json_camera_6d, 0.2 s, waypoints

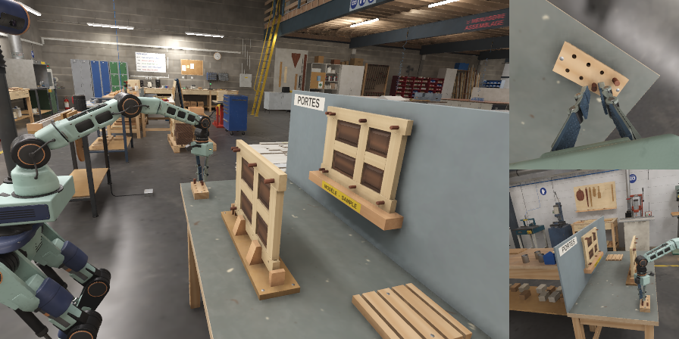R -266 39 1474, -4 95 30, -89 -17 42, 22. Base. Camera 564, 4 -95 -30
{"arm": {"position": [-0.266, 0.039, 1.474], "rotation": [-0.452, 0.247, -0.857, -0.891, -0.169, 0.422], "gripper": 0.022}, "base": [0.000, 0.000, 0.000]}

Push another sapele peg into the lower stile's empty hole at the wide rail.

{"arm": {"position": [-0.267, 0.056, 1.479], "rotation": [-0.457, 0.251, -0.853, -0.888, -0.176, 0.424], "gripper": 0.022}, "base": [-0.001, 0.000, 0.000]}
